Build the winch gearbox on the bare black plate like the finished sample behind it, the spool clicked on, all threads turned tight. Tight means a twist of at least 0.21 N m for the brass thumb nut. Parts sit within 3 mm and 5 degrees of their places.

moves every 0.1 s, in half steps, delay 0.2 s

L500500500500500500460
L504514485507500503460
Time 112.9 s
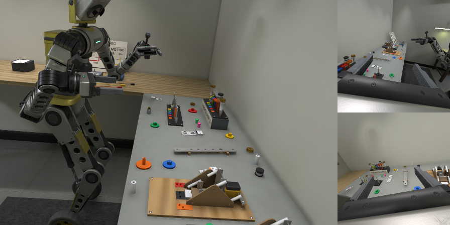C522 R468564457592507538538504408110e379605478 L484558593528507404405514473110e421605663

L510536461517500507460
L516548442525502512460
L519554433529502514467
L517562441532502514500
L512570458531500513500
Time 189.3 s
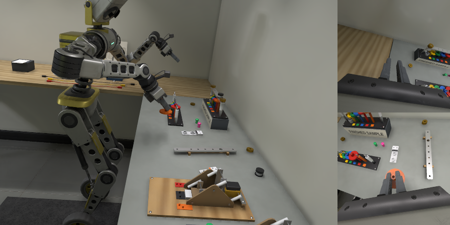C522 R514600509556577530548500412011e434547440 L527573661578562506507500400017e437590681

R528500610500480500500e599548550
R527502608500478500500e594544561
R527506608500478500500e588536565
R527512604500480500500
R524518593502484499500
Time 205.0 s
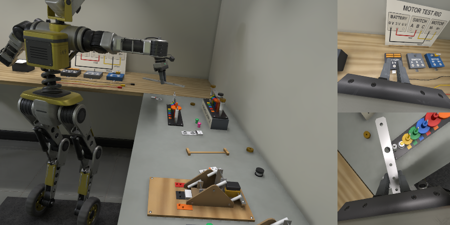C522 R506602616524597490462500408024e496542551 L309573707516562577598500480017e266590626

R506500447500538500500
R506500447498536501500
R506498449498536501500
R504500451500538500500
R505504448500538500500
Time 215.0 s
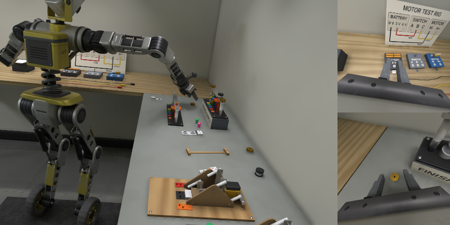C522 R555622622554571546564500423052e495540547 L309573707516562577598500480017e266590626

R505520507500500500488
R508540511
R506542513
R505530507
R504524502499500498500
R504522502
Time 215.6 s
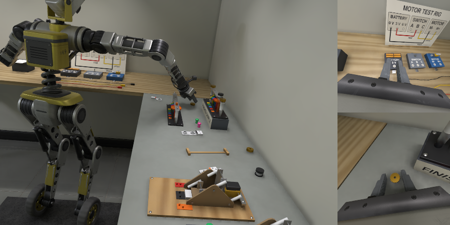C522 R556628624554571546564501423040e496544551 L309573707516562577598500480017e266590626

hold
R500504500
hold
R500500500498500501460
hold
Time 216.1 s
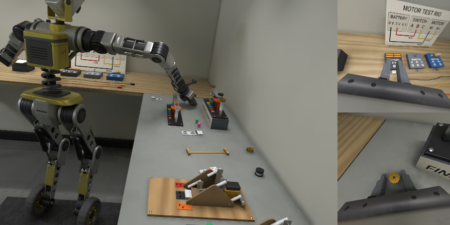C522 R557632625554571545564500423040e497547554 L309573707516562577598500480017e266590626

hold
hold
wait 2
R499474498
R494446495
R477426485502492499500
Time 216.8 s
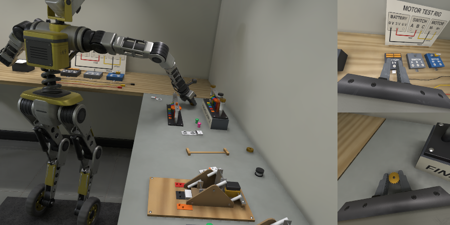C522 R557632625554571545564499423027e497547554 L309573707516562577598500480017e266590626

R461420476502482499500
R450416467500478500500
R444418462500476500500
R433430457500476500500
R425448450501478502500
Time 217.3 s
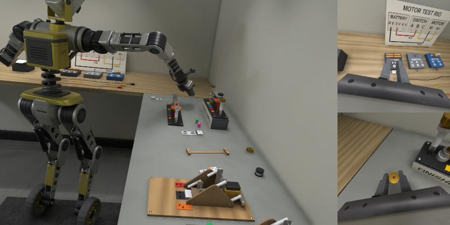C522 R550613619550571550572499430027e492533541 L309573707516562577598500480017e266590626

R419472440501486502500
R413492436498494501500
R413500436
R421504440
R445514460
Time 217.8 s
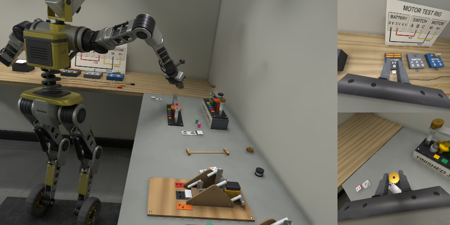C522 R529601605542571557581499442027e478518524 L309573707516562577598500480017e266590626

R471524479
R490518492
R496506498
hold
R500500500
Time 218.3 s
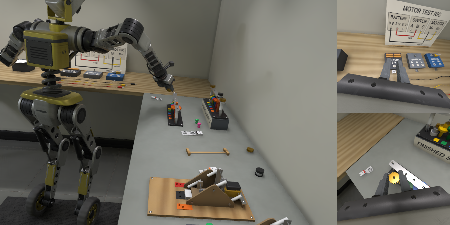C522 R516604595541571557581500442027e468522512 L309573707516562577598500480017e266590626

hold
hold
hold
R508500511
R519500523
R525500532
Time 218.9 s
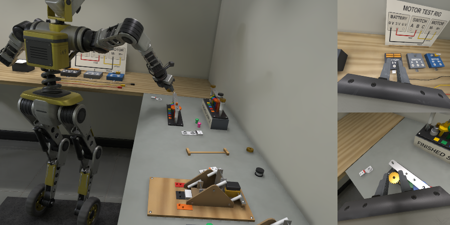C522 R516604595541571557581500442027e468522512 L309573707516562577598500480017e266590626

R526500538
R524500534502500499500
R522500528
R517498520
R509498513
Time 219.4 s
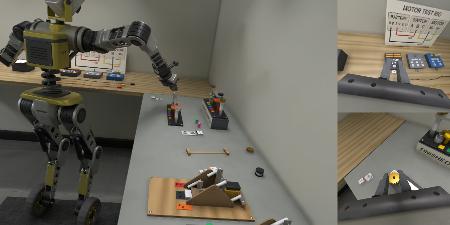C522 R523605604541571557582500442027e476525518 L309573707516562577598500480017e266590626

R505500507
R502500503
R501506502
R500512500
R500516500
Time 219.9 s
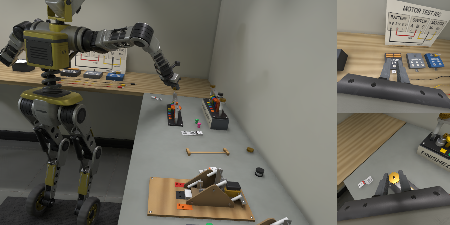C522 R525605607541571558582500442027e478526521 L309573707516562577598500480017e266590626

R500514500
R500510500
R499508498
hold
hold
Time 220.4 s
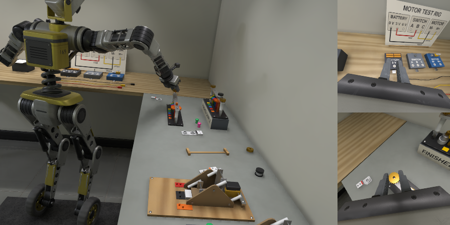C522 R525607607542570558582500442027e479529520 L309573707516562577598500480017e266590626

R499506498
hold
R498504497
hold
R500504497
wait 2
R502504499498500501500
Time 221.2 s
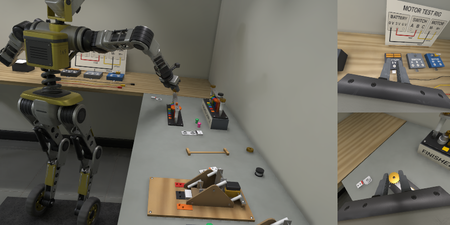C522 R525607607541570558582500442027e479529520 L309573707516562577598500480017e266590626

hold
R503504500
hold
R501504502
hold
R498504501
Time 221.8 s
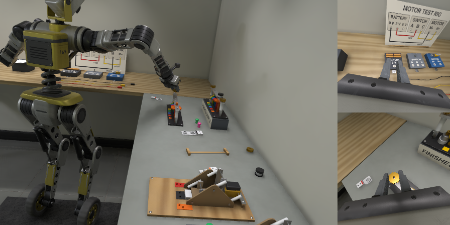C522 R525607607541571558582500442027e479528521 L309573707516562577598500480017e266590626

hold
R497504500
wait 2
R496504498
hold
R498504497
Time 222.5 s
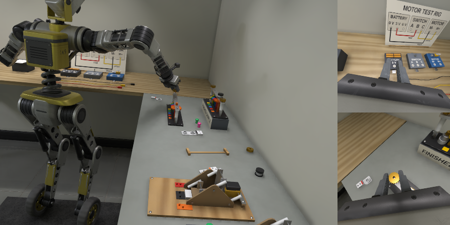C522 R525607607541570558582500442027e479529520 L309573707516562577598500480017e266590626

R499504496
R502504496
hold
R503504498
R504504499
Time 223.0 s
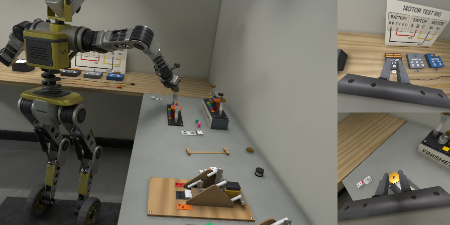C522 R525607607541570558582500442027e479528520 L309573707516562577598500480017e266590626

hold
R504504502
R502504503
R500504503
hold
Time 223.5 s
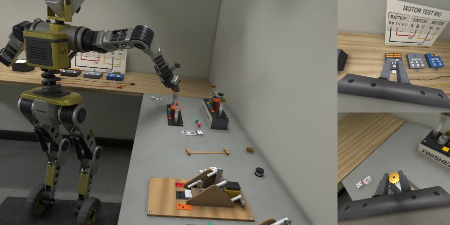C522 R525607607541571558582500442027e479528521 L309573707516562577598500480017e266590626

R497504502
R496504501
R494504499
hold
hold
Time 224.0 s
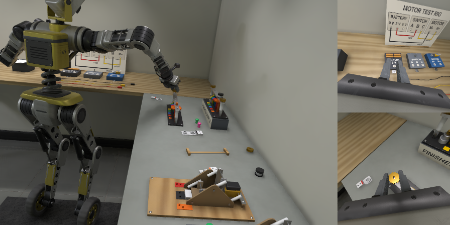C522 R525608608541571558582500442027e479529521 L309573707516562577598500480017e266590626

R499502498
R500504497
hold
hold
hold
R500508497
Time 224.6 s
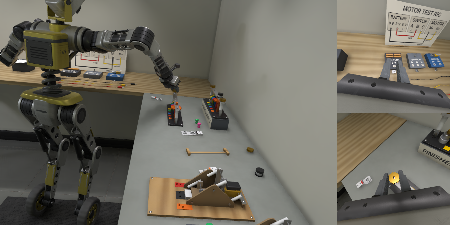C522 R525608608541571558582500442027e479529521 L309573707516562577598500480017e266590626

R500514500
hold
R500502497
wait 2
R500502497498500501510
R500502497498500501508
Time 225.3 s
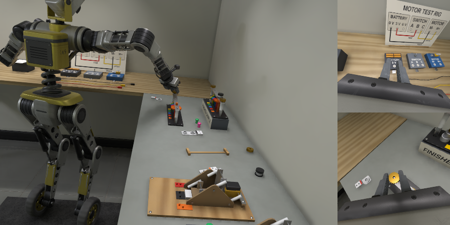C522 R525610608541571558582500442027e480531521 L309573707516562577598500480017e266590626

hold
R498500501
R500500500495500503500
R502500499484500512500e518454539
R502502499474500518500
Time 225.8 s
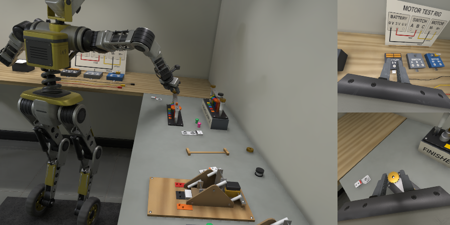C522 R525610607541571557582500442035e480530521 L309573707516562577598500480017e266590626

R498504501472500520500
R498504501472500520500
R499502498472500520500
R496504498473500521500
R496504498473500521500
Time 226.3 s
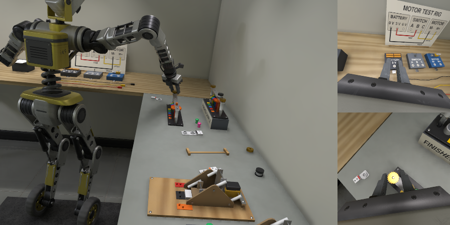C522 R525611607529587540582499442035e485518534 L309573707516562577598500480017e266590626

R496502498472500520500
R498502497472500520500
R498504497472500520500
R498504497471500521500
R498502497477500516500
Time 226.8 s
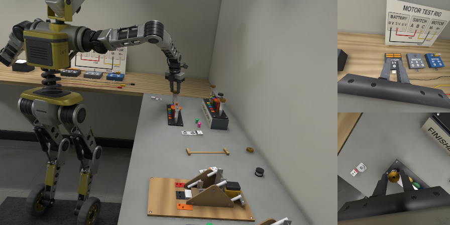C522 R524611607511598515582500443035e490524541 L309573707516562577598500480017e266590626

hold
hold
hold
hold
R500500500500458500500
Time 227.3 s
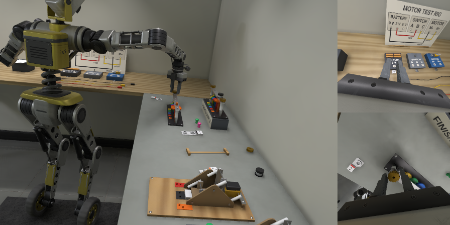C522 R524612606500600500582500443035e494531546 L309573707516562577598500480017e266590626

R500500500500414500500
R500500500500400500500
R500500500500398500500
R500500500500398500500
R500502500500398500500
